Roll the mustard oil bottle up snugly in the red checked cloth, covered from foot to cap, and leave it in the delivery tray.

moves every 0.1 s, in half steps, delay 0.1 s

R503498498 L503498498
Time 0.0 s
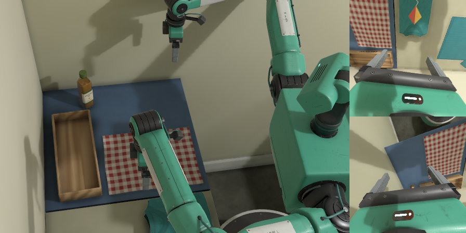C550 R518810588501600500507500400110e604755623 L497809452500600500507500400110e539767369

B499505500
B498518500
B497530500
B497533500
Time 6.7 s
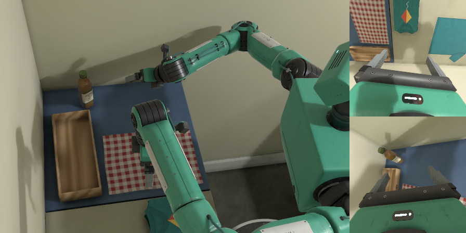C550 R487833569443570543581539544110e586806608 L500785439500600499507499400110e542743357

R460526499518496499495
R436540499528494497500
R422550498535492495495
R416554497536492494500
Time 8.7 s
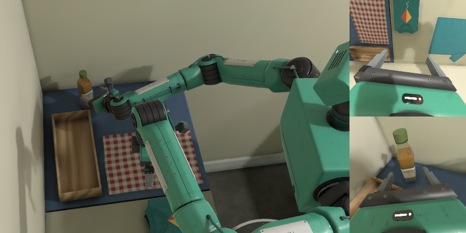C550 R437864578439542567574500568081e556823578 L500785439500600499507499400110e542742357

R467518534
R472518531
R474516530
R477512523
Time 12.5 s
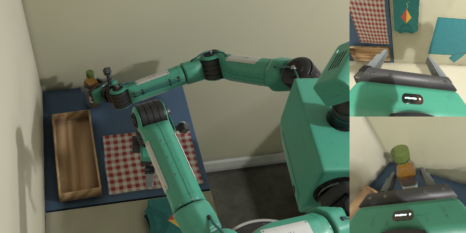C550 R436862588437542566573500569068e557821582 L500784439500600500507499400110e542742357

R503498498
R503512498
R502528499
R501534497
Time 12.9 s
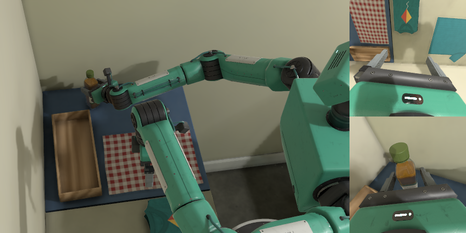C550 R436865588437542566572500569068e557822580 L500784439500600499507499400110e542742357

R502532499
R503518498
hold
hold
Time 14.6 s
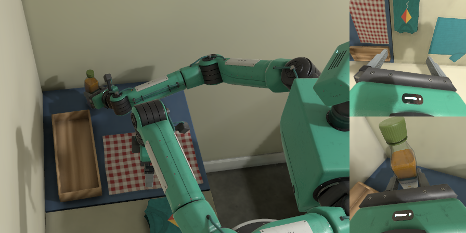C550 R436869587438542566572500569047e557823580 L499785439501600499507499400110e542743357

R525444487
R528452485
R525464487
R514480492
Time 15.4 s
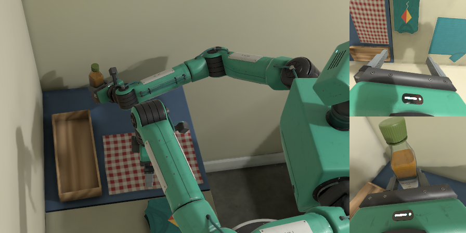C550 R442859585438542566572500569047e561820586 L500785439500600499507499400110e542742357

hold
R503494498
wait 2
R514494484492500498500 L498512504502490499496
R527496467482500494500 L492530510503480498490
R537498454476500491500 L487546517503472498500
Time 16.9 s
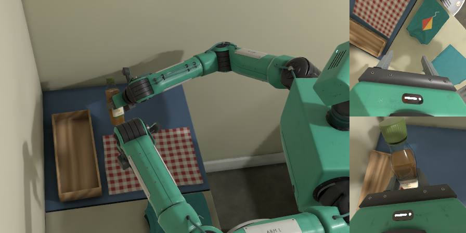C550 R465861557452583529576523561047e569820592 L489814452504599510565505424074e535758365

R550512439466506483500 L480558524505464497493
R549516442468508482500 L481556523505464497500e490530525
R547518443469510479500 L480556521505462497494e491528524
R547520446469510479500 L480558524505462497500
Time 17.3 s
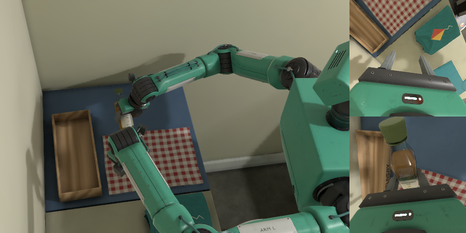C550 R475865545466594509583525550047e570823591 L484827457504599515584505446061e532764370

R547524446470512478500 L479558522508462498493
R546526449472512477500 L480556524508462498500
R544526450474512476500 L479556522505462497494
R544526450474514476500 L479558522505464497500
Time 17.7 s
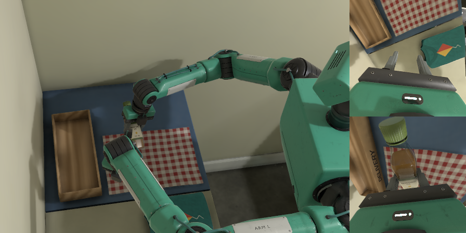C550 R484872534483598491591519538047e572828589 L479840463502598520596504472048e531772375

R544526450472514477500 L480558524505464497493
R543524448472512477500 L480558524505462497500
R543522451474512476500 L480558524506462499493
R541522452474512476500 L478566532506464499500
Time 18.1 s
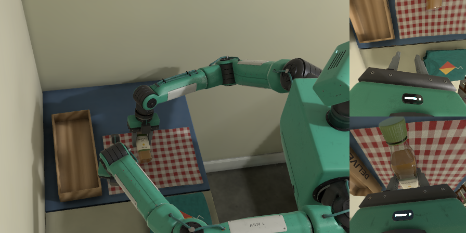C550 R493878523498596472596509525047e574834585 L474853468498597523600502500034e530780382

R539524453476512480500 L478574544505468497500
R528528469484508486500 L480576556503478498500
R516534483490504492500 L483574564503488501500
R508526493 L490560557
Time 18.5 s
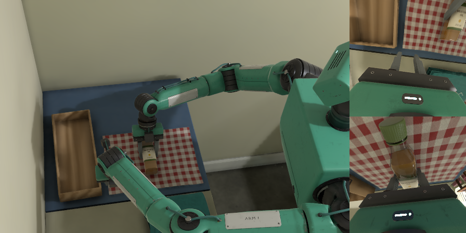C550 R499884516507591460598501519047e577838583 L469868478496597525599499517034e530789393

R503516498 L495542543
R502510499 L499520522
hold
L499500498
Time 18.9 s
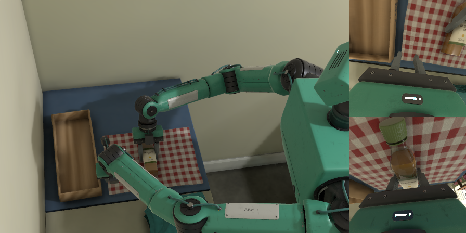C550 R499886516507591458598500518047e577839582 L468876486495597526598500518034e532796407

hold
hold
R504506500
R503504498502500499527 L502496499
R503504498
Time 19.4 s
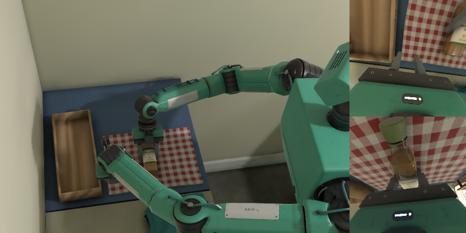C550 R499886516507591458598500518047e577839582 L468876486495597526598500518034e532796407

hold
hold
R503492501499500503500
R499472510
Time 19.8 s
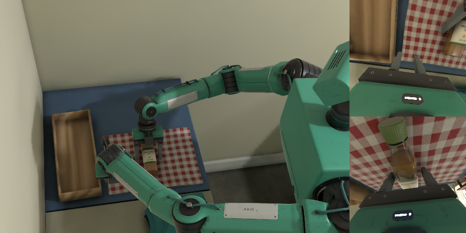C550 R499887516508591459598500518074e578839582 L468876486495597526598500518034e532796407

R496450521500500504500
R489432532500500507500
R480426540503500510496
R453448550513502511500
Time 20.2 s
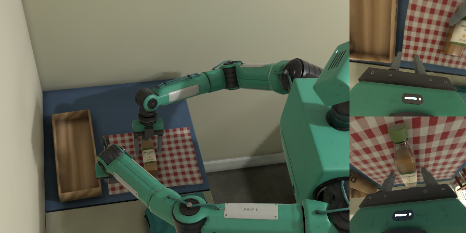C550 R497876522504591459598504518073e577834587 L468876486495597526598500518034e532796407

R426478555522502513496
R407498554526502512500
R402506548527502509479
R404514528522502501500
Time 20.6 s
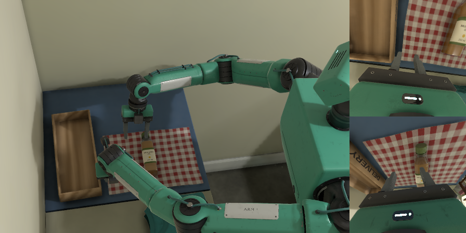C550 R480872533496596474598509518056e566829583 L468876486495597526598500518034e532796407

R407518509514500492488
R422518496509500488500
R444514489505500490500
R473506491
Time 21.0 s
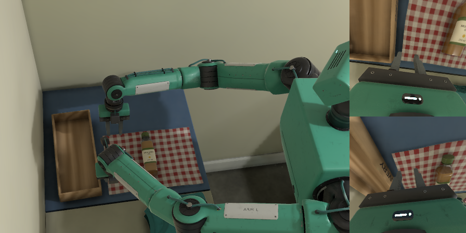C550 R463875536501598482598503518034e552825572 L468876486495597526598500518034e532796407

R493500497502500499500
hold
hold
hold
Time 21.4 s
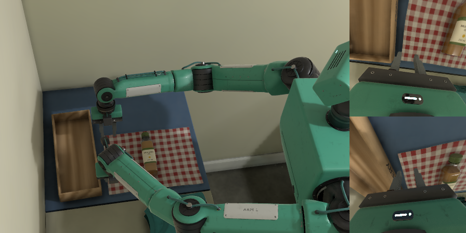C550 R459876535503598483598500518034e548824567 L468876487495597526598500518034e532796407

hold
R502500496
hold
hold
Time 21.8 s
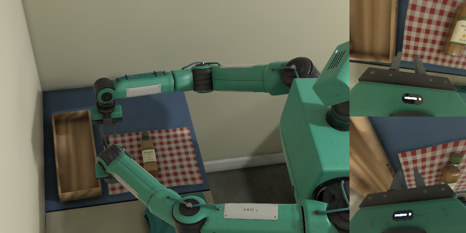C550 R459877535503599483598500518034e548824567 L468876486495597526598500518034e532796407

hold
R505520497 L505514504
R505538497 L505530511
R505530497 L507538515
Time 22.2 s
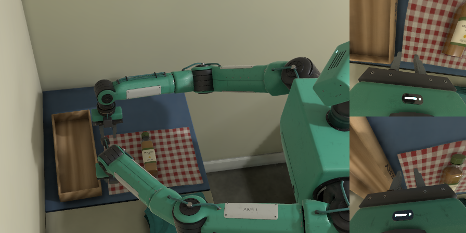C550 R459881535503599483598500518034e549825566 L468880488495597526598500518034e533798409

R502510496 L507538515500498500500
R504518495 L506534510
R507536496 L507526508
R505536497 L503518501
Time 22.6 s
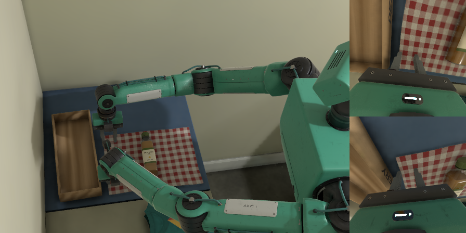C550 R460887534503598483598500518034e549827565 L469887491496597526598500519034e536803416

R503522498501500502495 L503514501500500500495
R504510500 L504506500
R504510500500500500490 L506502499500500500490
R507510500 L506502499500500500490
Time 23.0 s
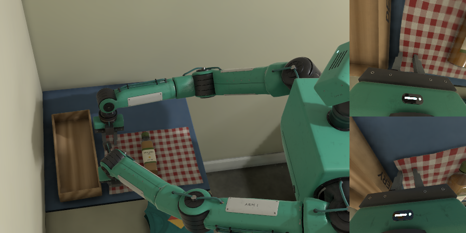C550 R460889534502599483598501519024e549828565 L469889491495597526598500519020e537804418

R507510500500500500490 L506502499500500500493
R510510501 L509502499
R510510501502500499493 L511502498500500500490
R513510502 L511502498500500500495
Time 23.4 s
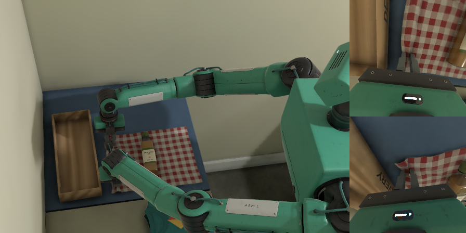C550 R461889534502599483598501519005e550828566 L470889491495597526598500519009e536804416

R513510502499500498500 L511502498
R513510502 L511502498499500498495
L509502499
R510510501
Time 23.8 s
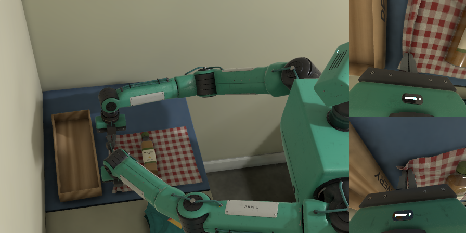C550 R462889534502598483598501519005e551829567 L471889491495597525598500519002e536804415

hold
R507510500
hold
R507508500 L506500499500500500500
R516492500501500502500 L515484502499500503500
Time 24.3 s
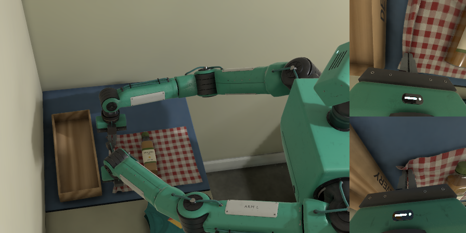C550 R462889534502598483598501519005e552829567 L471889491495597525598500519002e536804414

R526472501500500504500 L525464506499500505500
R529452501500500507495 L532448506500500507500
R535444500498500508500 L537442508499500510500
R540442501497500511500 L546442507498500513500
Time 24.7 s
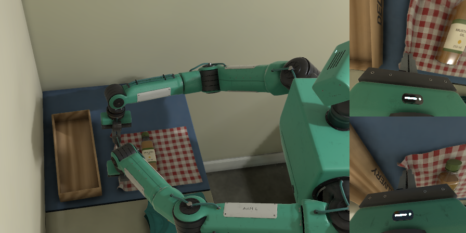C550 R468881535497598483598506519002e558829575 L477880493489596524598506519002e532796406

R548444506497500511500 L555442509497500514500
R560446510497500514500 L567448511497500514500
R570452511496500516500 L578454513498500515500e491444489
R580464512496500516500 L585468514497500514500
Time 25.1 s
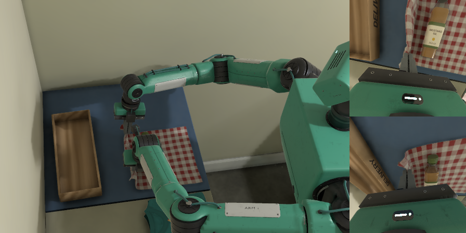C550 R480870537487597481597517518002e571828588 L491869496478595523597518519002e529783400

R583478513497500511500 L585484514497500511500
R578498513499500505500 L580506512
R572518510499500503500 L572524510
R559532509499500498500 L556538508500500496500
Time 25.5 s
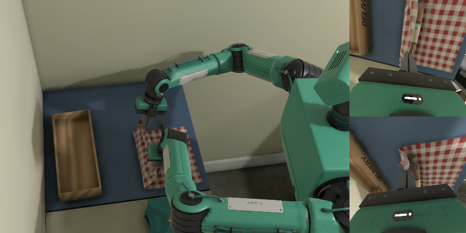C550 R497869540481596479596523518002e587824600 L508869499473594522596523518002e529780402

R544538506501500495500 L541544506500502493500
R525542503502500492500 L523544503502502492500
R513538499502500492512 L510540501503500493512
R509522499 L506522499
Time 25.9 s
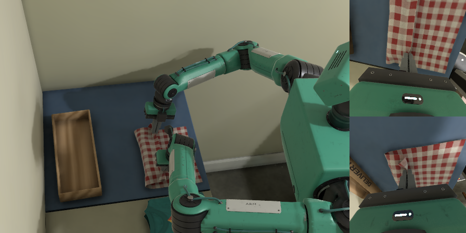C550 R503878541486597480597518518006e591825601 L514879500479595522597518518006e530787403

R508500502 L509502499
R510478505 L513478494504500502500
R512460504500500500503 L516460488508500502504
R508452486504500500500 L516446476516500500500
